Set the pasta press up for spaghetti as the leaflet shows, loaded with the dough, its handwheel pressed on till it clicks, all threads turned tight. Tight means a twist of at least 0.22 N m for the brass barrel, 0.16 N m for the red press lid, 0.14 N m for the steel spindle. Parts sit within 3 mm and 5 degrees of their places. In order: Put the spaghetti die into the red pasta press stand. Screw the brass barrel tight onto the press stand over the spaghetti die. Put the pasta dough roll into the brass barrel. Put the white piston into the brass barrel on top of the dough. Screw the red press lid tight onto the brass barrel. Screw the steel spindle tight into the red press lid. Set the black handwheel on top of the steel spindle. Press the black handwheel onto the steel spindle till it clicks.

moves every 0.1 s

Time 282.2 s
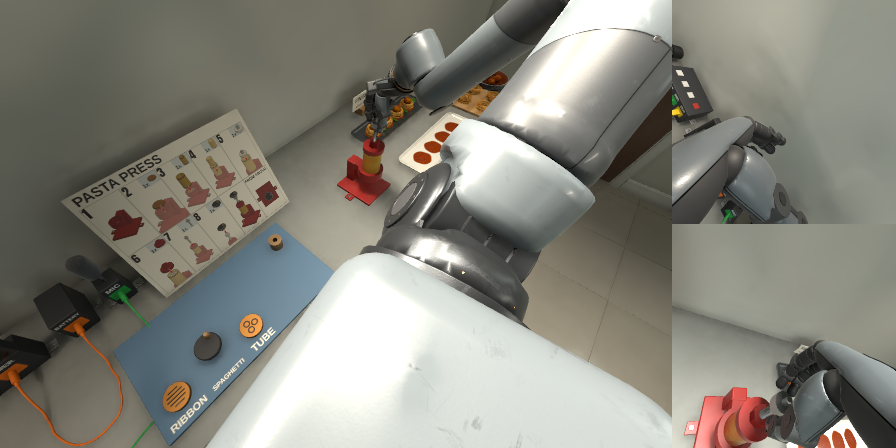C555 R527607403501600500461500592034t517521624i526572625m506572624r487540566e566502319 L373547232507497600593464493096t517513622i529394623m506393625r482393621e446592132 E444555

R501500500500447501500
R501500501501447500500
R501500501501447500500
R501500500500447500500
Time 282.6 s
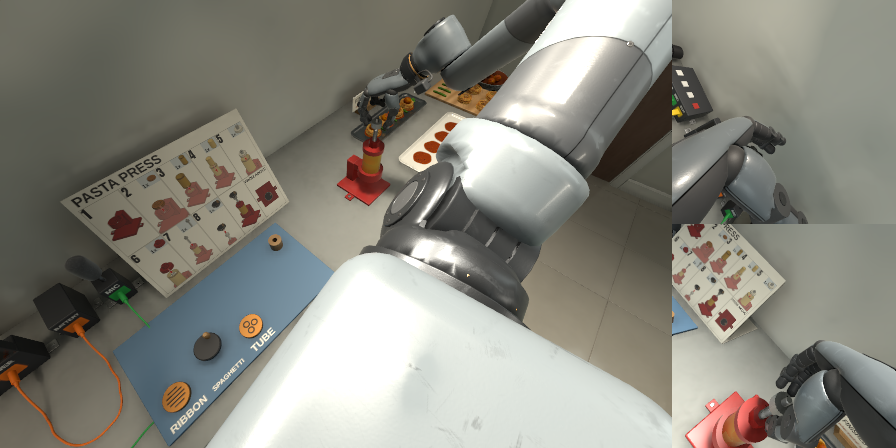C555 R527607403501600501411500545034t517521624i526572625m506572624r487540566e567510327 L373547232507497600593464493096t517513622i529394623m506393625r482393621e445591132 E444555

R502500500499447500500
R502500501500447500500
R502500501500447500500
R502500501500447499500
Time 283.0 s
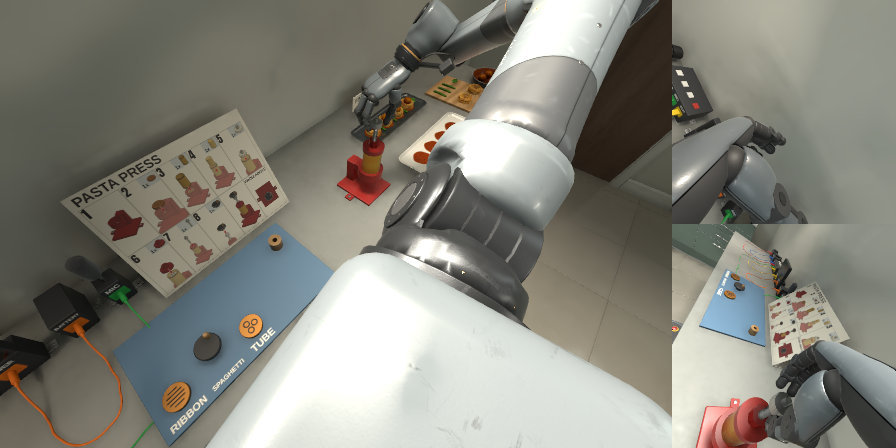C555 R528607403500600501409500458034t517521624i526572625m506572624r487540566e564525339 L373547232507497600593464493096t517513622i529394623m506393625r482393621e445591131 E444555

R501500501500448499500
R501500501500448499500
R501500501500447499500
R500499501500456499500
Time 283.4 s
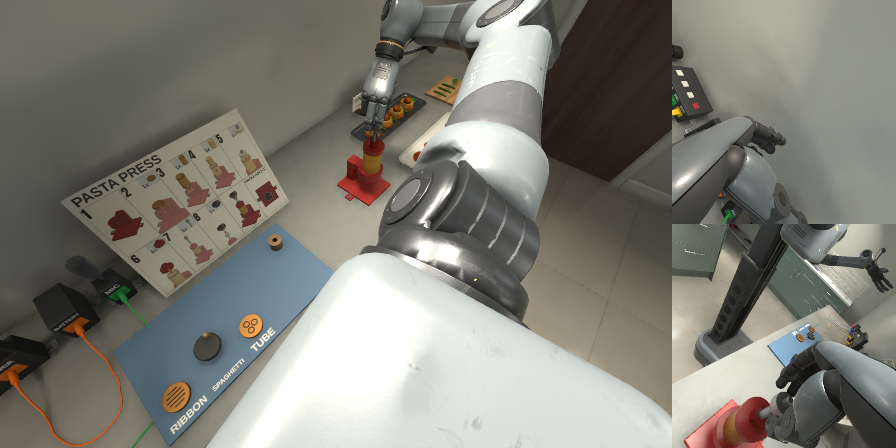C555 R528607403500600501467500405034t517521624i526572625m506572624r487540566e555541348 L373547232507497600593464493096t517513622i529394623m506393625r482393621e446591131 E444555

R499499501499476499500
hold
hold
hold
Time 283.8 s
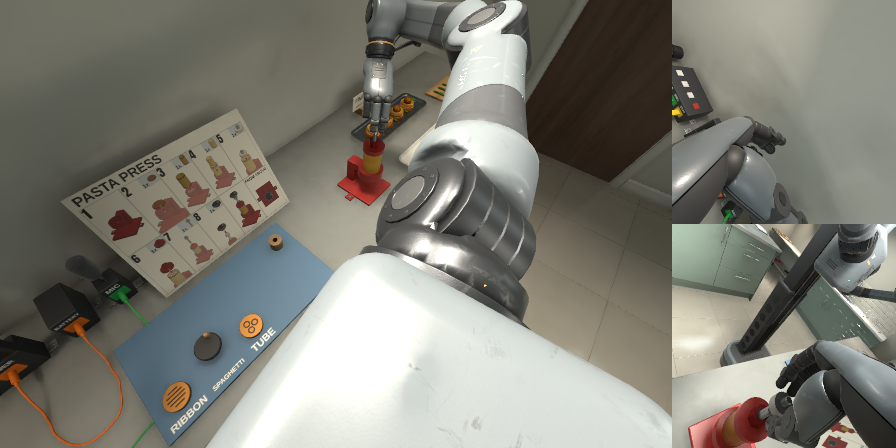C555 R528607404500600499488500401034t517521624i526572625m506572624r487540566e552543350 L373547232507497600593464493096t517513622i529394623m506393625r482393621e446591131 E444555

R500500500
Rt500502500i500498500m500499500
Rt500505500i500495500m500496500
Rt500505500i500495500
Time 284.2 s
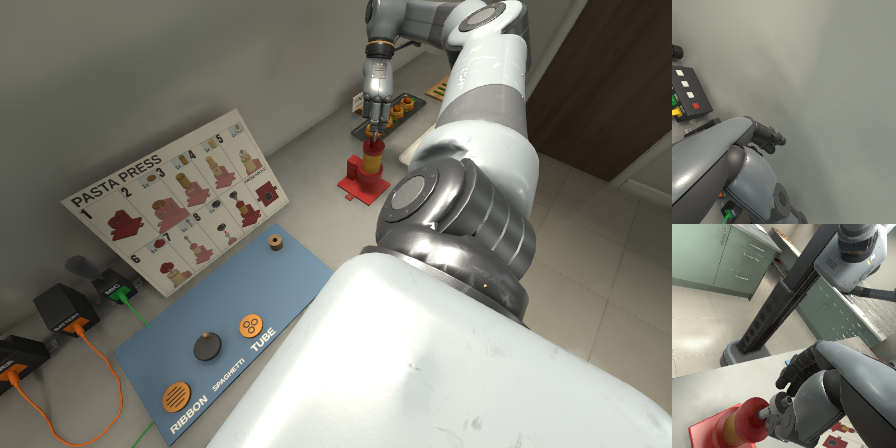C555 R528607403501600499488500401030t517523624i526570625m506571624r487540566e552543349 L373547232507497600593464493096t517513622i529394623m506393625r482393621e446591131 E444555

Rt500505500i499495500m500496500
Rt500504500i499495500m500496500
Rt500499500i499495500m500496500
Ri499494500m500496500
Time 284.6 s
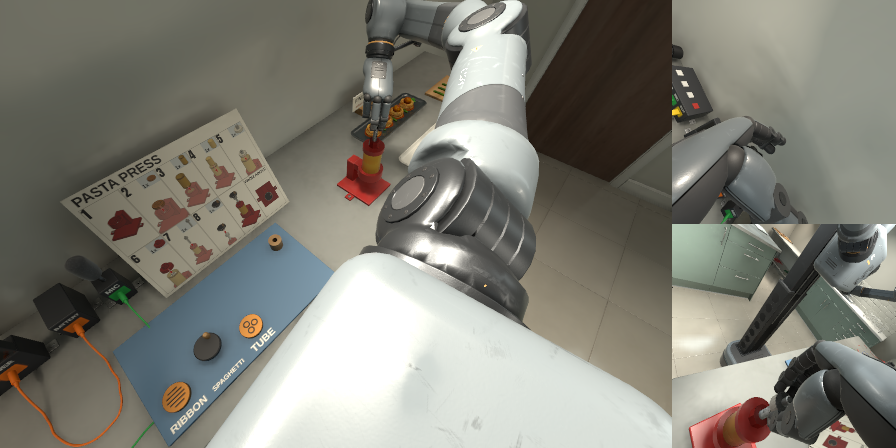C555 R528607403501600499488500401022t517526624i525564625m506566624r487540566e551543349 L373547232507497600593464493096t517513622i529394623m506393625r482393621e446591131 E444555

Rt500504499i500498499m500499500
Rt501511498i500497499m500498499r500500498
Rt501517496i500495498m500496498r500500497
Rt501517495i499493497m500494497r500500497
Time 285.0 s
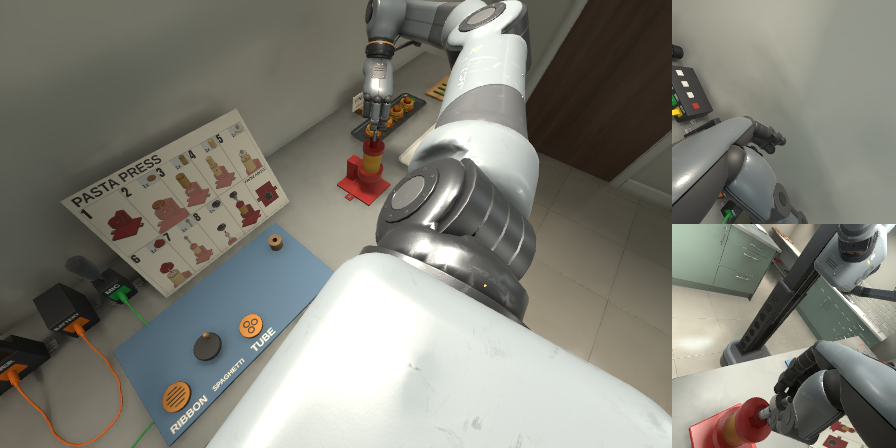C555 R528607404501600500488500401019t517528623i525563625m506565624r487540565e551543349 L373547232507497600593464493096t517513622i529394624m506393625r482393621e446591131 E444555

R500500499500506500500i499491497m500493497r500500497
R500499499500514500500r500500497
R500499499500528500500m500493498r500500497
R499500499500543500500t503516496i499492498r500500497
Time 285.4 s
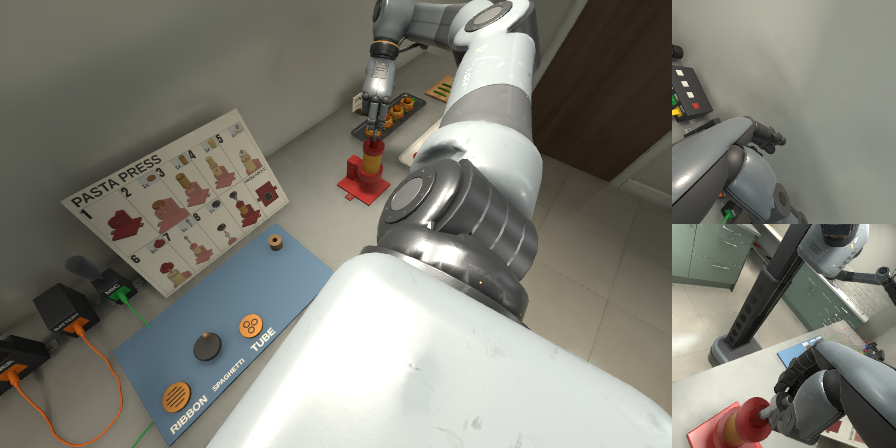C555 R528607403501600500465500406018t516529623i525563624m506565624r487540561e555542348 L373547232507497600593464493096t517513622i529394623m506393625r482393621e446591131 E444555

R499500499500551501500
R499500499500552501500r500501498
R499500499500553500500
R499500500500553500500e511454473
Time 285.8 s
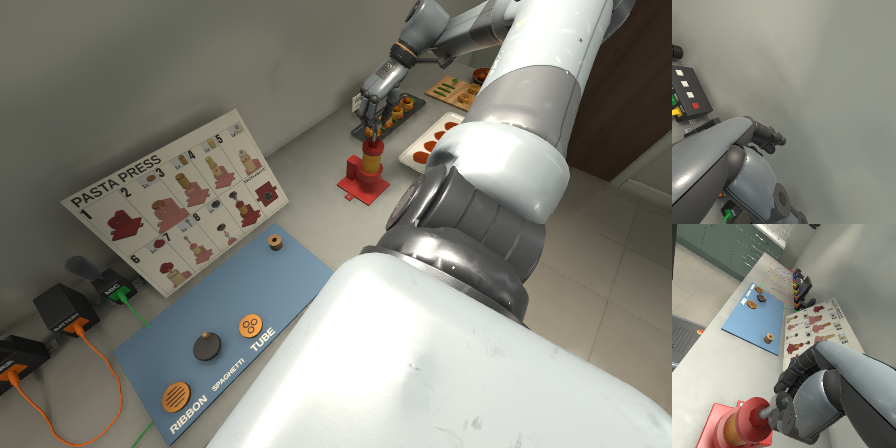C555 R528607403501600499409500458018t517529623i525563625m506565624r487541558e563526339 L373547232507497600593465493096t517513622i529394623m506393625r482393621e445592132 E444555

R499500500500552501500r500501499
R499500501500552501500
R499500501500552500500
R499500501500553500500
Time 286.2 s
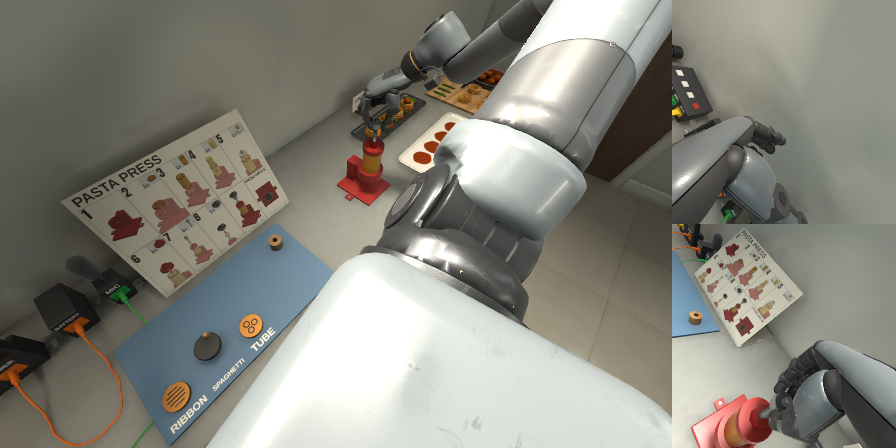C555 R527608403500600499407500536018t517529623i525563625m506565624r487542557e566510327 L373547232507497600593464493096t517513622i529394623m506393625r482393621e445592132 E444555

R499500501500552500500
R499500501500552500500
R500500502500552499500
R501500502500552499500
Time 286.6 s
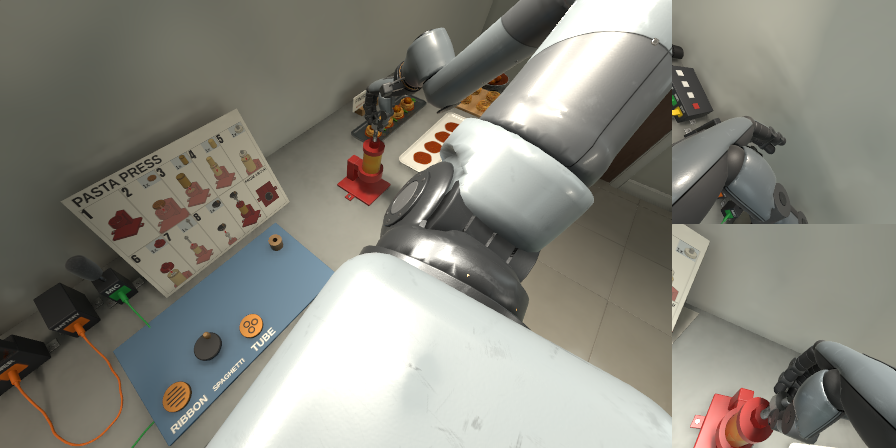C555 R527608403499600499461501592018t517529623i525563625m506565624r487542557e567503319 L373547232507497600593464493096t517513622i529394623m506393625r482393621e446592132 E444555

R501500502500552499500 L500500501
R501501502500552499500
R502501501500552499500
R502501501500552499500
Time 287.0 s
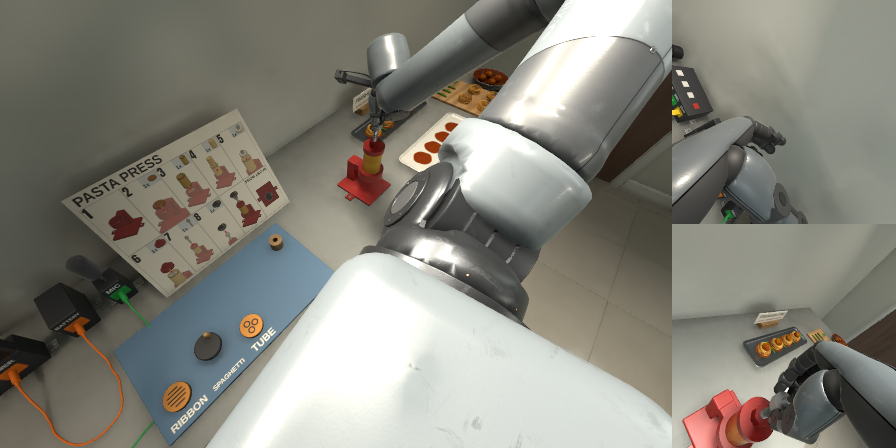C555 R527608404499600500539500592018t517529623i525563625m506565624r487542557e566506324 L373547232507497600593464493096t517513622i529394623m506393625r482393621e446591132 E444555

R502501501499552499500
R502501501499553500500
R503501500499553500500
R503501500499552499500
